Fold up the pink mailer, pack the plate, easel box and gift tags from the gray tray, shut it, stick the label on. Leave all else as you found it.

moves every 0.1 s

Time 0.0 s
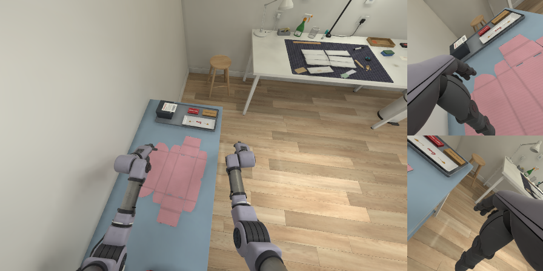C560 R552713339500600500513500599096t515488623i526605624m505606625r484606622l460602603e540640238 L429698327500600500487500401096t515512623i526395624m505394625r484394622l460398603e427651222

hold
Lm500502500
Lm500519499r501511501l500502501
Lm500544485r504542494l505524507
Lm500555462r505563467l511553495
Li500501500m500541456r503551447l512560467
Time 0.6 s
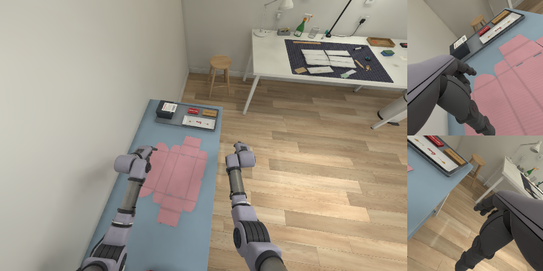C560 R552713339500600500513500599096t515488623i526605624m505606625r484606622l460602603e540640238 L429698327500600500487500401076t515512623i526395624m505447599r489450603l469439606e427651222

Lm500518469r501522457l507538454
Lr500504479l502511466
Li500499500m500501494r500501493l499499485
Lm500500495r500500495l500499493
hold
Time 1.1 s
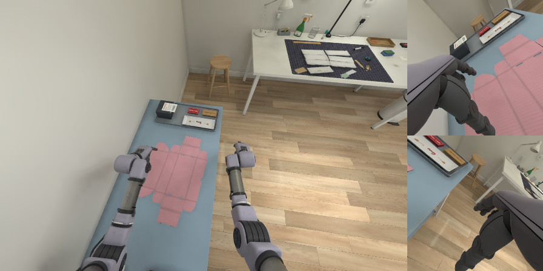C560 R552713339500600500513500599096t515488623i526605624m505606625r484606622l460602603e540640238 L429698327500600500487500401071t515512623i526395624m505456575r489460567l473462561e427651222

Rr501490501l500498501
Rr504458494l505476507
Rr505437467l511447495
Rr504449447l512440467
Rr501478457l507462453
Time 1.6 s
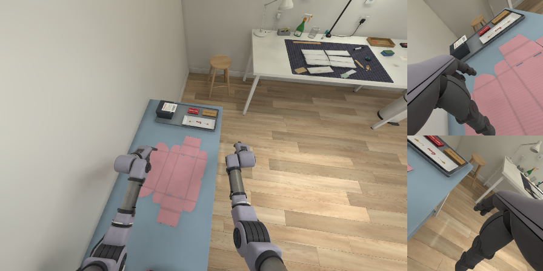C560 R552713339500600500513500599096t515488623i526605624m505606625r489540581l473540586e540640238 L429698327500600500487500401071t515512623i526395625m505456574r489460566l473462559e427651222

Rr500496479l502489466
Rr500499493l499501485
Rr500500495l500501494 Li500501500
R500494499497496500500 L504496497500501499500t500497501i500504501
R498485498493489500500 L511490494500504497500t500493501i499507501
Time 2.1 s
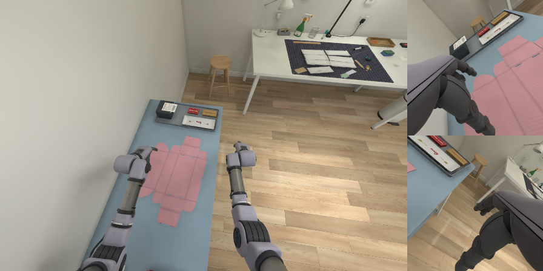C560 R552711338500600497509503600096t515488623i526605624m505606625r489540567l473538560e540640239 L431697326501600500485500401069t515511623i526398625m505456574r489460566l473462559e427651221

R496479498492484500500 L516487492500505495500t500490501i499509501
R493478497493483501500 L516486491500505494500t500489500i499510500
R491478496494483502500 L516486490500505494500t500490498i499510497
R490478496495482503500 L516486491500506495500t500489493i499510493
R490479497497481503500 L516486491500506495500t500489489i499510489
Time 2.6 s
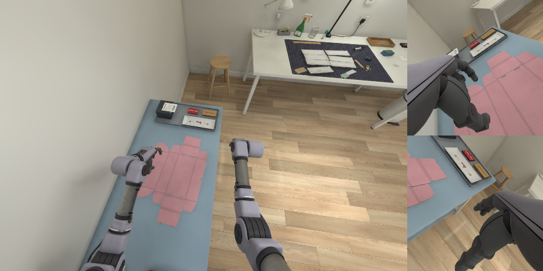C560 R547699336501599486475514596096t515488623i526605624m505606625r489540566l473538560e540639241 L440689321511599500475503403041t515493620i524415621m505456574r489460566l473462559e427651218

R489479497498481503500 L516486491500505494500t500490486i500506490
R489479496499482503500 L515486491499505494500t500496493i500503493
R488478496500482503500 L516485491500505495500t500498497i500501498
R489479496501482503500 L516486491500505495500t500495500i499507498m500500499r500500499l500500499
R490480495501482503500 L516487491499506494500t500499498i500502498m500500501r500500499l500501500
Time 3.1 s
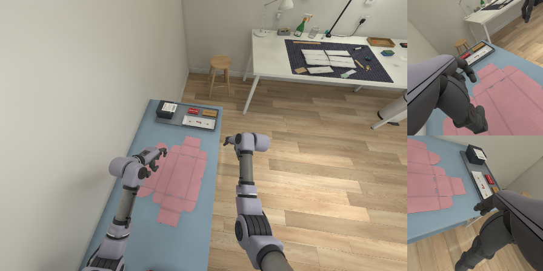C560 R541687334501599487443511582096t515488623i526605624m505606625r489540566l473538560e541637243 L449681316521598498467505406028t515483610i524424612m505456574r489460566l473462559e427651215

R490479495502481503500 L516486491500506494500t500497500i500503499m500500499l500500499
R490479496503482504500 L516485491500505495500t501493498i500506498m500500497r500500497l500500498
R491480495503483504500 L517486491500505495500t500501499i500499499m500501500r500500501l500500501
R492479495504482503500 L517486492500506494500m500500501
R492481495504482503500 L516486491500505494500m500500502r500500502
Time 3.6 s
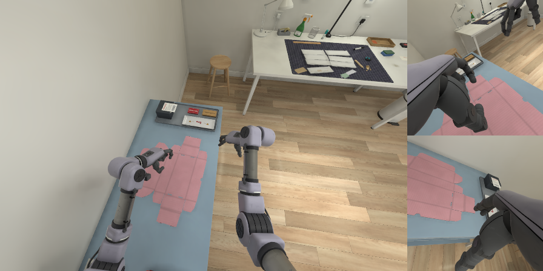C560 R537677331499600493420504560096t515488623i526605624m505606625r489540566l473538560e542636245 L458674311529596496458509410026t516482609i524424610m505457573r489460566l473463559e427651214

R492481494504482503500 L515486491500505495500
R493480494505482502500 L517486491499506495500t500501500
R493481494506483503500 L516486492499506495500
R494482494506483503500 L516486492500505494500
R495482493506483502500 L516487491500505494500
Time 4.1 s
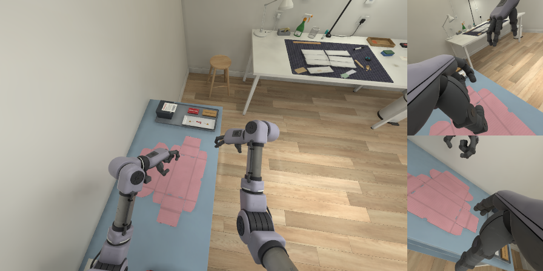C560 R533666328495600503405494530096t515488623i526605624m505606625r489540566l473538560e542635247 L467666306538592493450513414029t515484609i524423610m505457574r489460566l473463560e430652214

R495482494506484502500 L516487491500505495500
R495483493507484503500 L516486492500505495500
R497488495505487502500 L512489494500504496500
R498495498
R499499500
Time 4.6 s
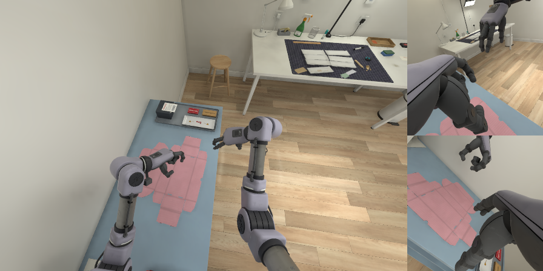C560 R530659326491599511401490505096t515488623i526605624m505606625r489540566l473538560e543634248 L474660302543590490445517418029t515484609i524423610m505457574r489460566l473463560e433652214

L500500500
hold
B500499502
B501495507
B502490515
B503485522
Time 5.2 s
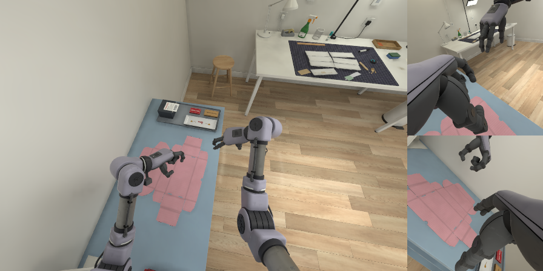C560 R530659326490599511401490505096t515488623i526605624m505606625r489540566l473538560e543634248 L474660302544589490446517418029t515484609i524423610m505457574r489460566l473463560e433652214

B504480529
B506475537
B507470544
B508466549
B509462556
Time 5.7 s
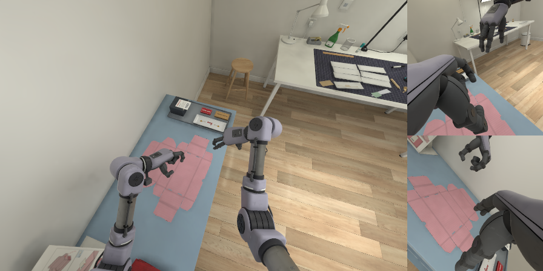C560 R529660328490599510401490504096t515488623i526605624m505606625r489540566l473538560e541635249 L473661303544589490447517417029t515484609i524423610m505457574r489460566l473463560e431653215

B510459561
B511456565
B512453569
B513450574
B513449576
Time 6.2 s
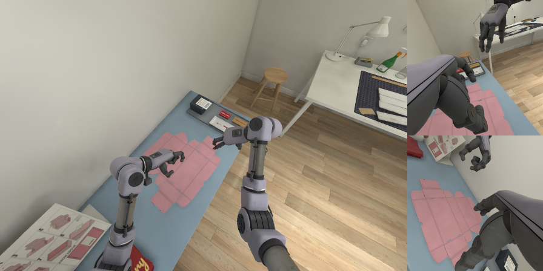C560 R523665327490599510401490502096t515488623i526605624m505606625r489540566l473538560e537640249 L467666302544589491448517416029t515484609i524423610m505457574r489460566l473463560e426658214

B514447580
B515446580
B515445581
B514446581
B515445582
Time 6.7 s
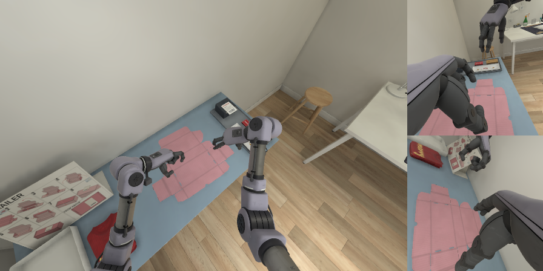C561 R526662325490599510401490502096t515488623i526605624m505606625r489540566l473538560e540637246 L470663300544589491448517416029t515484609i524423610m505457574r489460566l473463560e429655212

B515446580
B514447579
B514447579
B513449576
B512451572
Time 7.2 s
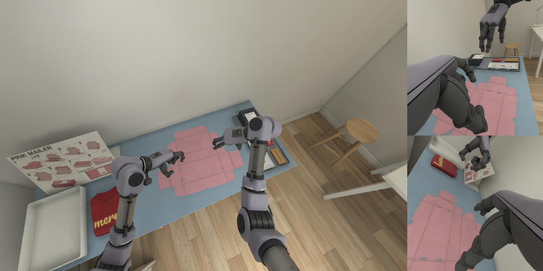C561 R526662323491599510401490504096t515488623i526605624m505606625r489540566l473538560e538637244 L470663299544589490447517417029t515484609i524423610m505457574r489460566l473463560e427655211

B511455567
B511459562
B510461559
B509464553
B507468546
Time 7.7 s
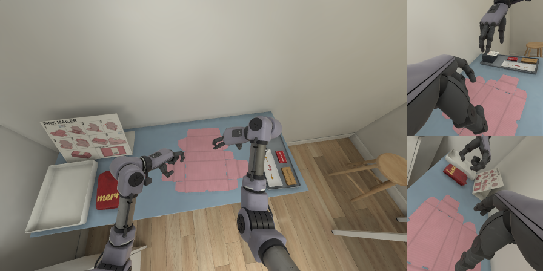C560 R531662332491599511401490504096t515488623i526605624m505606625r489540566l473538560e543637253 L475663308544589490446517417029t515484609i524423610m505457574r489460566l473463560e433655220

B506474538
B505478532
B504482526
B502487519
B501493511
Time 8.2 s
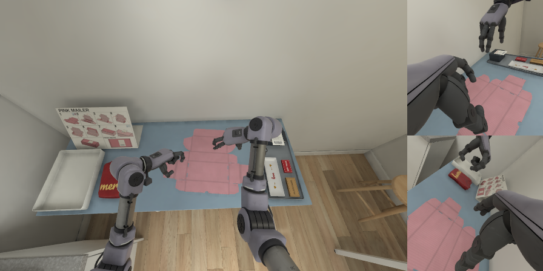C560 R527662325491599511401490505096t515488623i526605624m505606625r489540566l473538560e539637247 L470664302544589490446517418029t515484609i524423610m505457574r489460566l473463560e429656213

hold
hold
hold
hold
hold
R500504500e500504500 L500504500e500504500
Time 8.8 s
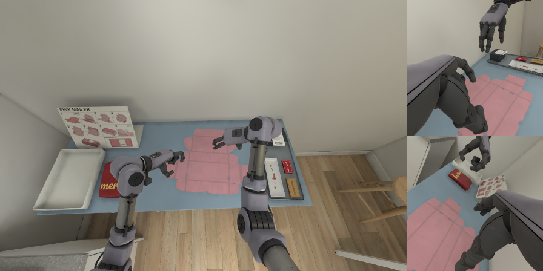C560 R527662325490599511401490505096t515488623i526605624m505606625r489540566l473538560e539637247 L470664302544589490446517418029t515484609i524423610m505457574r489460566l473463560e429656213

R500509500e500509500 L500509500e500509500
R500515500e500515500 L500515500e500516500
R500520500e500520500 L500520500e500520500
R500525500e500522499 L500525500e500521498
R500526500e500522499 L500527500e501521498
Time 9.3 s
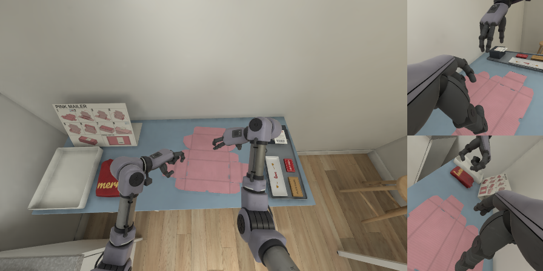C560 R527663328490599511401490505096t515488623i526605624m505606625r489540566l473538560e540637250 L471664304544589490446517418029t515484609i524423610m505457574r489460566l473463560e430655215

R500522500e500521499 L500523500e500520499
R500520500e500521500 L500520500e500520500
R500520500e500520500 L500519500e500520500
R500519500e500520500 L500519500e500520500
R500519500e500520500 L500519500e500520500
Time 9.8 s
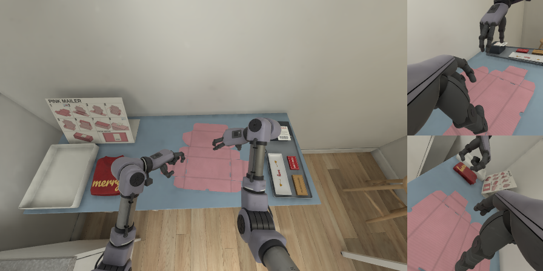C560 R528663326490599511401490505096t515488623i526605624m505606625r489540566l473538560e541637248 L472664303544589490445517418029t515484609i524423610m505457574r489460566l473463560e431655214

R500520500e500520500 L500519500e500520500
R500520500e500520500 L500520500e500520500
R500519500e500520500 L500519500e500520500
R500520500e500520500 L500520500e500520500
R500520500e500520500 L500520500e500520500
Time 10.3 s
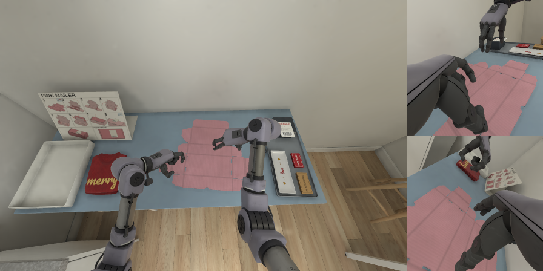C560 R527664326490599511401490505096t515488623i526605624m505606625r489540566l473538560e540638248 L471666303544589490446517418029t515484609i524423610m505457574r489460566l473463560e430656213

R500519500e500520500 L500520500e500520500
R500519500e500520500 L500520500e500521500
R500517500e500520501 L500517500e500520501
R500513500e500518502 L500512500e499519502
L500506500e499510502
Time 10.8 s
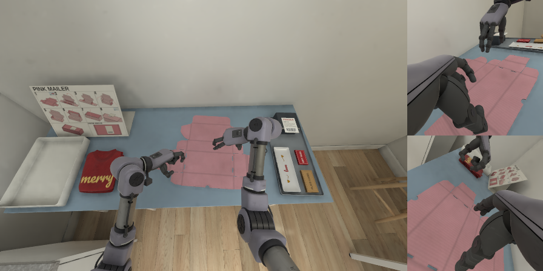C560 R528662326491599511401490507096t515488623i526605624m505606625r489540566l473538560e539637248 L471663303543589489445517419029t515484609i524423610m505457574r489460566l473463560e429655215

hold
hold
R500502500
hold
R500501500
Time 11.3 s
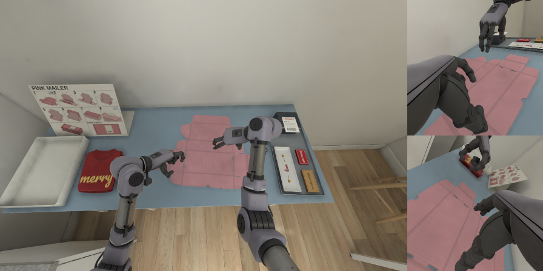C560 R528660325491599511401490506096t515488623i526605624m505606625r489540566l473538560e540635247 L472661302543589489445517418029t515484609i524423610m505457574r489460566l473463560e430653213

R501515500498500499500 L502507498500500501500
R501535500494500498500 L504518494501500503500
R502545499493500497500 L505525491502500504500
R503548499493500497500 L506526491502500504500
R502546500493501497500 L505524492501500504500
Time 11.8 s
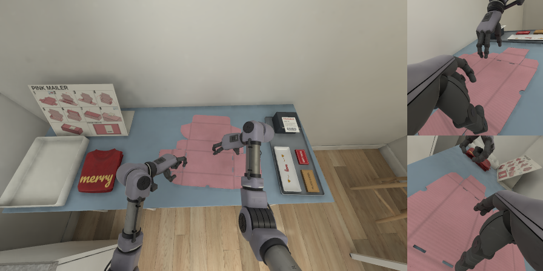C560 R529677324494600501400494507096t515488623i526605624m505606625r489540566l473538560e542634248 L473670299539592491444516419029t515484609i524423610m505457574r489460566l473463560e438654207

R502547500493501497500 L505525492501500504500
R501535499495500498500 L505525492502499504500
R501522499 L506526491501499504500
R501512499500500499500 L506525491501500504500
R500510498 L505525492502500504500
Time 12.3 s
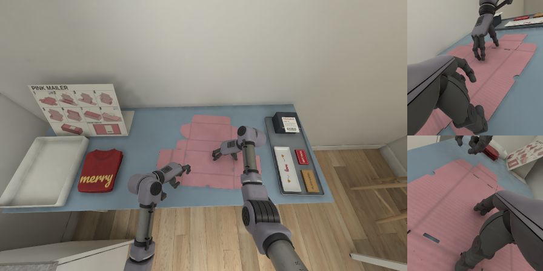C560 R530693324497600493400497507096t515488623i526605624m505607625r489540566l473538560e544631252 L476684294532594494443514419029t515484609i524423610m505457574r489460566l473463560e448653199

R499512496 L505525491502500504500
R499514494 L504524491501500504500
R499515493m500499502 L503517493501500504500
L501507496
Rt499502501
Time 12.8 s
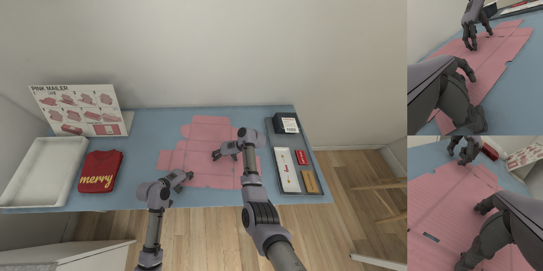C560 R530694324496600495400496507096t515486623i526605624m505607624r489540566l473538560e543632251 L478695291526596496443513419029t515484609i524423610m505457574r489460566l473463560e454651194

Rm500499503
L499499499
Rt499503501
Rm500500503
Rt499504501 L497499498
hold
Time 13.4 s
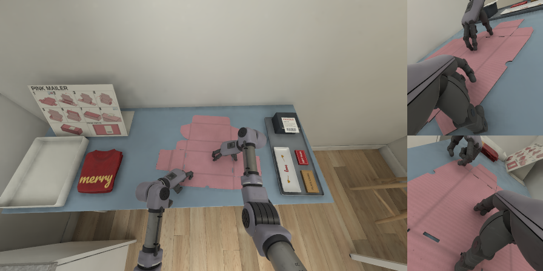C560 R530694324495600495400496507096t515487623i526605624m505607625r489540566l473538560e544633250 L478694291526596496443513419029t515484609i524423610m505457574r489460566l473463560e454651194

hold
Rt499504501
hold
R499516492 L499502499
R499517490t499505501 L499508500
R498518489m500499502 L499511503
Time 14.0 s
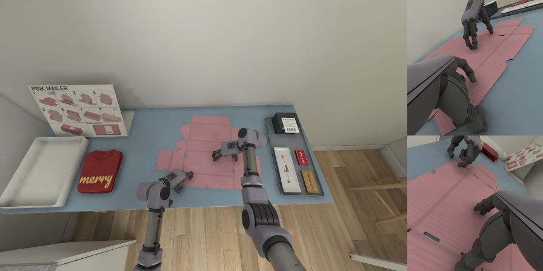C560 R530694324496600496400496507096t515487622i526605624m505607625r489540566l473538560e544633250 L478697292526596496443513419029t515484609i524423610m505457574r489460566l473463560e453652195

R498518489497500497500 L499507506
L499503508
L499502507
Rm500498502 L500501506501500499500
Rt501505501m500497502 L500498503504500497500t495497500
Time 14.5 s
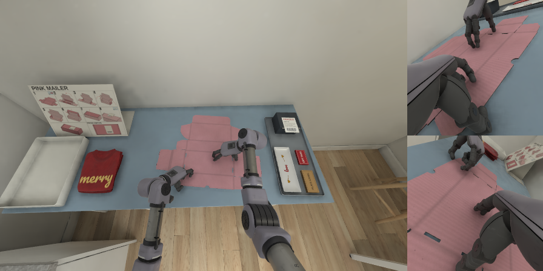C560 R530694324496600496400496508096t514487622i526605624m505608625r489540566l473538560e543634249 L478697295527596496443512419033t520488609i524423610m505457574r489460566l473463560e453652199

L499496502507500495500t494496499
L499493500510500493500t493495498
Rt501504501 L499490499513500492500t494494498
Rm500495503 L499487499512500492500t496494497
L499485501510500493500t497494497
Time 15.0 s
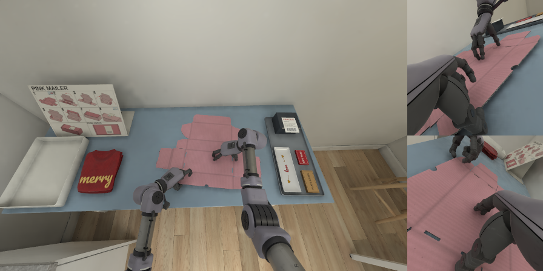C560 R530694324496600497400497509096t515488623i526605624m505608625r489540566l473538560e543634249 L478692296538591513446533423032t514487610i524423610m505457574r489460566l473463560e446652192

L499483504t498494497
Rm500494503 L500483506501500498500t500497498
L499484508497500499500t503502501
L499485512494499499500
Rm500493503 L500488516492498499500
